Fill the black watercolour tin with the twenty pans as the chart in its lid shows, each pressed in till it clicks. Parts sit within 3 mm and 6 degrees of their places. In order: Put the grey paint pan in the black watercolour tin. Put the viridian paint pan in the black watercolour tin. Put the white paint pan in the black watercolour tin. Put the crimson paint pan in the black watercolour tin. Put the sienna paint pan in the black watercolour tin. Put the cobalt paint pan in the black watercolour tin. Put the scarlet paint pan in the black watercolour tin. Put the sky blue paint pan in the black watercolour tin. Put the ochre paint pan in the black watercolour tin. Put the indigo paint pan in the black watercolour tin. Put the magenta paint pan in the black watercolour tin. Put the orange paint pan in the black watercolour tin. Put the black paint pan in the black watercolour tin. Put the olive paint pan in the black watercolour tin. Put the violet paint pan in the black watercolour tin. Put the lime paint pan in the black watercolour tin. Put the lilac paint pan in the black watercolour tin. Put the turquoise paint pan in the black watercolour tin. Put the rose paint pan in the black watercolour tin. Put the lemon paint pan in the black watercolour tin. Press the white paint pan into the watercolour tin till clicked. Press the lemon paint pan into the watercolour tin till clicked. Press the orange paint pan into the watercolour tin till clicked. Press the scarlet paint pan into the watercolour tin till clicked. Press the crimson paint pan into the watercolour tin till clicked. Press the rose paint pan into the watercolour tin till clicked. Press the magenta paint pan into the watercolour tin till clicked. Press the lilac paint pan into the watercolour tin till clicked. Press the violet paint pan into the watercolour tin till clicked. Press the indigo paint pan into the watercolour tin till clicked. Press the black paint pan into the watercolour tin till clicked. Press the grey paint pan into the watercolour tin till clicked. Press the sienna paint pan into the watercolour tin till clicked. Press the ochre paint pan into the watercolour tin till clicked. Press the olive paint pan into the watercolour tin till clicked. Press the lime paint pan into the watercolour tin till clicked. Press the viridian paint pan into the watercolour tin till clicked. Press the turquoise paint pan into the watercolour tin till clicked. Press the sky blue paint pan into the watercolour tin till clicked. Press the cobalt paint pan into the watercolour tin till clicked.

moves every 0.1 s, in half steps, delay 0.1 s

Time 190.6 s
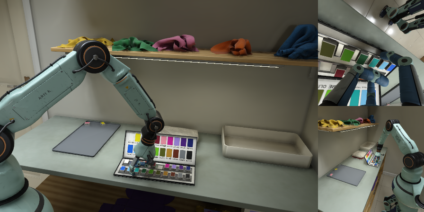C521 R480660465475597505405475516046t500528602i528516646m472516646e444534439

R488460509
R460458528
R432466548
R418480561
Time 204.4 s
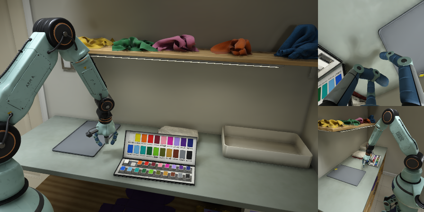C521 R436652504495598520475480595046t500528602i528516647m472516647e412518451

R471500585502538501500
R470500587503538499500
R471500585503536499500
R471500585502536501500
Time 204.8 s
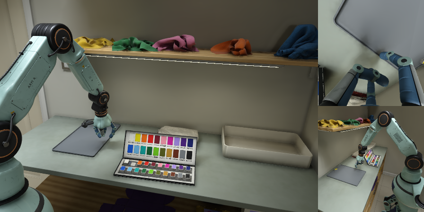C521 R430652523501598521503479598046t500528602i528516647m472516647e407522459

R470500587504538500500
R470500587503538499500
R469500584503538499500
R468500586503538499500
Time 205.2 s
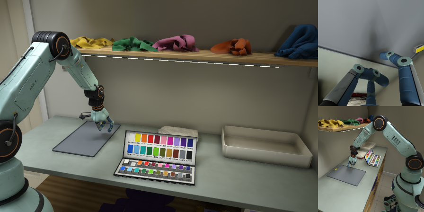C521 R423652542507597521530478593046t500528602i528516647m472516647e401529468

R470500587503538499500
R470502587503538499500
R470502587503536499500
R469502588503536499500
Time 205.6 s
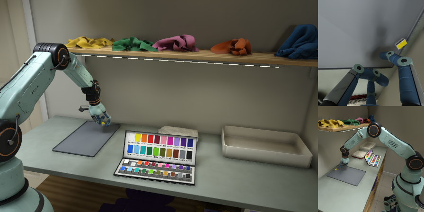C521 R417652561514597519555476580045t500528602i528516647m472516647e396541477

R471502585504536498500
R473506582504534498500
R481512561503522499500
R488514537
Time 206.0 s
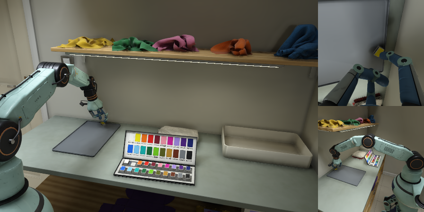C521 R410653579519597516573475563046t500528602i528516647m472516647e391561486

R494506518503502499500
hold
hold
hold
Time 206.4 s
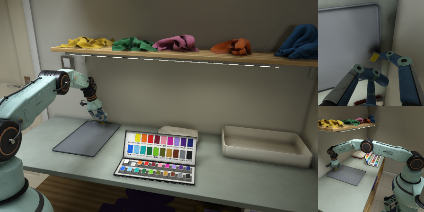C521 R409654582520597516575475562046t500528602i528516647m472516647e389570489

hold
hold
R503512499
R504522500
R504522500
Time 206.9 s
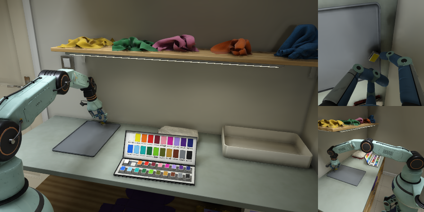C521 R409655582520597517574474562046t500528602i528516647m472516647e390570489

R503518499
R506510494
R512504488
R514500485
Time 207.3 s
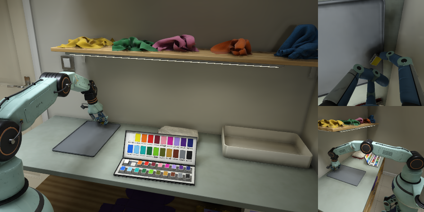C521 R410659581520597517574474562046t500528602i528516647m472516647e390572489

R512500484
R506502494
R501506503
R498508503
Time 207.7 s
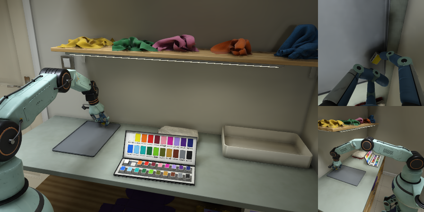C521 R413659579520597517574474562046t500528602i528516647m472516647e391568488

R499506502
hold
hold
hold
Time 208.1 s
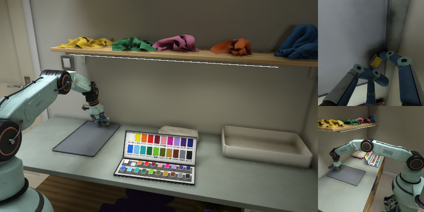C521 R413660579520597517574474562046t500528602i528516647m472516647e391569488

hold
Ri492495500m508495500
hold
Ri493496500m507496500
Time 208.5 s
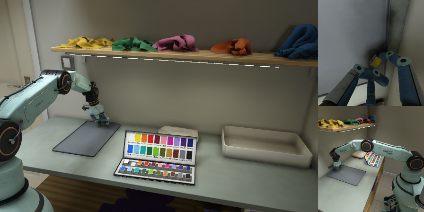C521 R413660579520597517574474562041t500528602i525514647m475514647e391569488

hold
Ri496498499m504498499
Ri494498499m506498499
Ri493497498m507498498
Ri491498497m509498497
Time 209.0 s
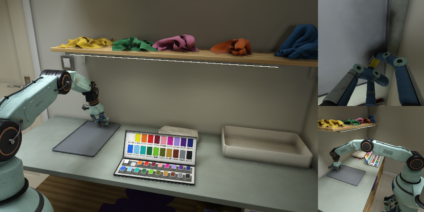C521 R413660579520597517574474562035t500528602i521511647m479511647e391569488

Ri490498497m510498496
Ri490499496m511499496
hold
hold
R501482494500498500500
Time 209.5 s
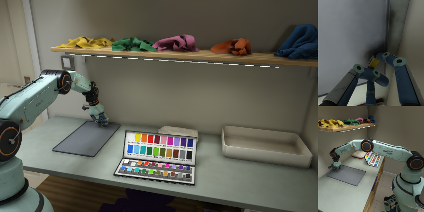C521 R413660579520597517574474562034t500528602i521511647m480511647e391569488

R505464487500494500500
R512462468500482500500
R517472447500470500500
R521480436500466500500
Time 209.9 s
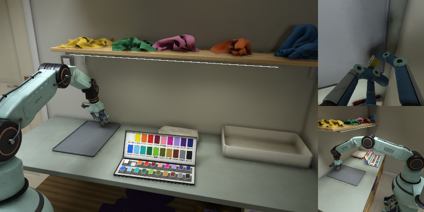C521 R414655576519597518570474567034t500528602i521511647m480511647e392559486

R523490433497464501500
R522496434497464501500
R525498434500464500500
R523500433500464500500
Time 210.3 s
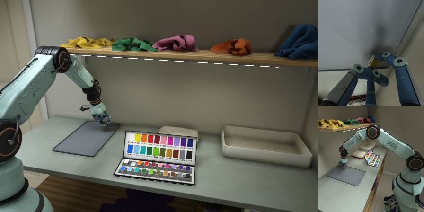C521 R419652562513597522549474583034t500528602i521511647m480511647e396542478

R523500433497464501500
R524500435497464501500
R524500435499464502500
R523500433500464500500
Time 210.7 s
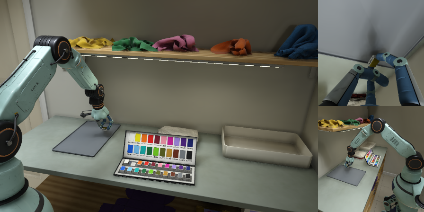C521 R424652547507597525525474593034t500528602i521511647m480511647e401533470

R523500433498464499500
R525500434498462499500
R524500435499462502500
R524498435499462502500
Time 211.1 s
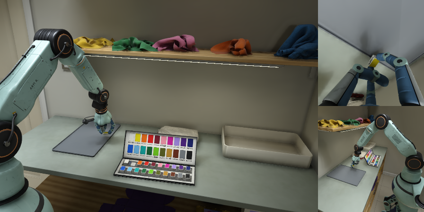C521 R429652532500597526498474597034t500528602i521511647m480511647e406526463

R522500434498464499500
R522500434498464499500
R523500433500462500500
R524500435500462500500
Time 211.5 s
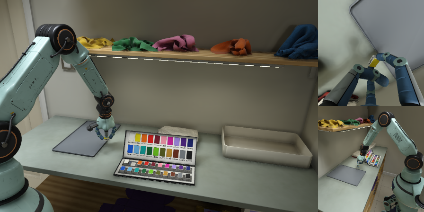C521 R434652517493597524472475593034t500528602i521511647m480511647e411522457

R524500435498462499500
R527500435498462499500
R528500436500464500500
R531500439500464500500
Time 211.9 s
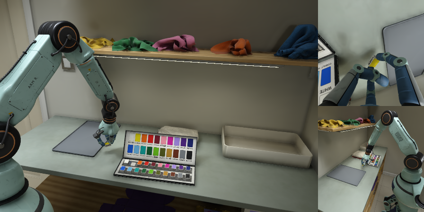C521 R439652503487597521446475581034t500528602i521511647m480511647e416520451

R535500440497462501500
R541500443498464499500
R545502447500464500500
R551502456500464500500
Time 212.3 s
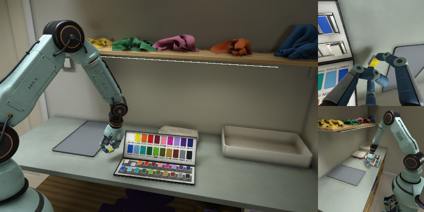C521 R447652489482597517427475563034t500528602i521511647m480511647e422520447

R558500464498464499500
R564500475498464499500
R567500484500464500500
R570504492500464500500
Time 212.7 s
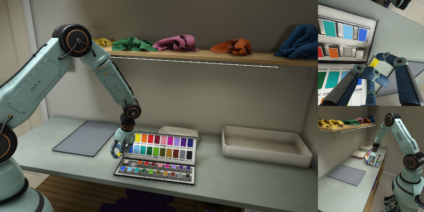C521 R460652481478597511412475540034t500528602i521511647m480511647e430523444

R566508499500466500500
R547516502501480498500
R530520501501492498500
R512514500
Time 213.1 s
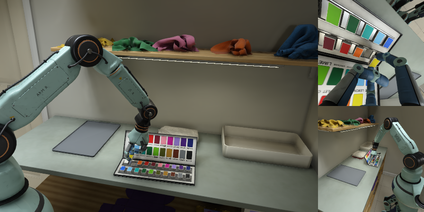C521 R473654480475597506405475519034t500528602i521511647m480511647e438531444

hold
R500500500
hold
R500502500
R500512500498502499500
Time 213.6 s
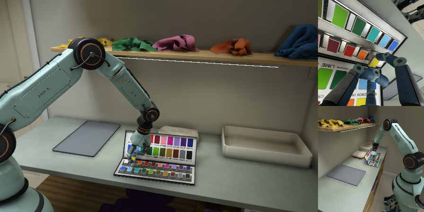C521 R475656480476597506405475518034t500528602i521511647m480511647e439532445

R502520501
R502520501
R500516500
R500508500
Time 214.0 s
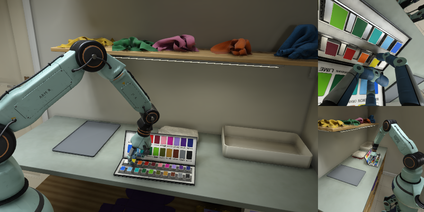C521 R475659480476597505405476519034t500528602i521511647m480511647e440535446

hold
R500500500i498501500m501500500
Ri497501500
Ri505505500m494505500
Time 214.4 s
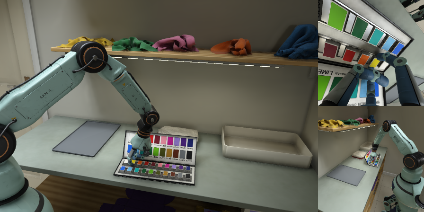C521 R475660480476597505405476519035t500528602i521511647m479511647e440535446

Ri510507499m489508499
Ri511507498m489508498
R500500500499500502500i507503499m495503499
Ri500499500m501499500
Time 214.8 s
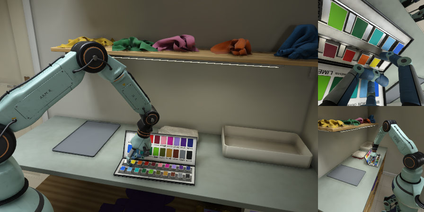C521 R475660480476597505405476519048t500528602i529517646m471517646e440535446

Ri497498501
Rm503498501
hold
hold
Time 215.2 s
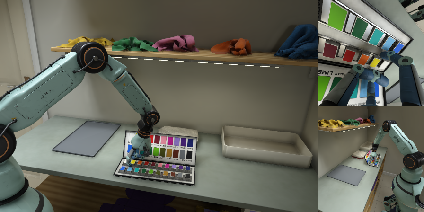C521 R475660480476597505405475519047t500528602i529517647m471517646e441535446

hold
hold
hold
R498484499
R497466498499500497500
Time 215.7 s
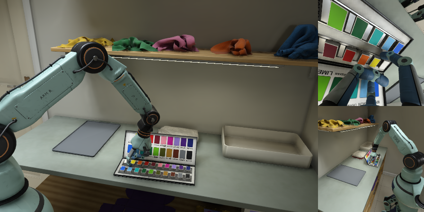C521 R475660480475597505405475519046t500528602i528516647m472516647e441535446

R491458495497496485500
R485460489495492474500
R480466483495490469500
R474474478494490466500
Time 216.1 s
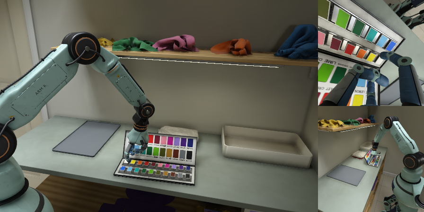C521 R474652478486599502402486516046t500528602i528516647m472516647e433526444

R469484470494490466500
R467492469496490467500
R467498469496490467500
R468500472496492467500
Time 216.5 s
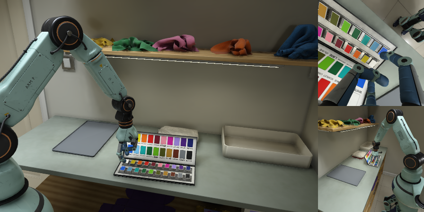C521 R468648472511599499401511509046t500528602i528516647m472516647e421516442

R472500477497492473500
R477500480499494478500
R485500486500496484500
hold
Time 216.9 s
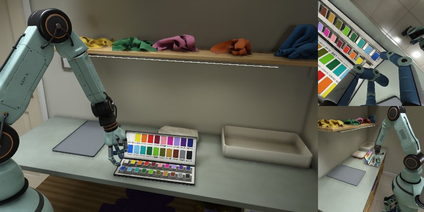C521 R462648467531595499405531503046t500528602i528516647m472516647e413511441

hold
hold
R500500500
Rt500501502i499500501
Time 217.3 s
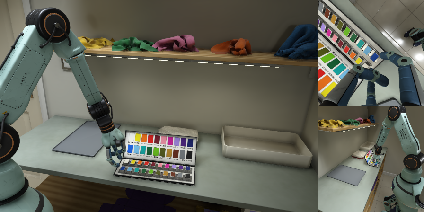C521 R461648466535594500406535502046t500528602i528516647m472516647e412511441

Rt500503513i500501505m503497504
Rt500508518i490497507m508495507
Rt500505522i486496507m510493507
Rt500500517m509494504
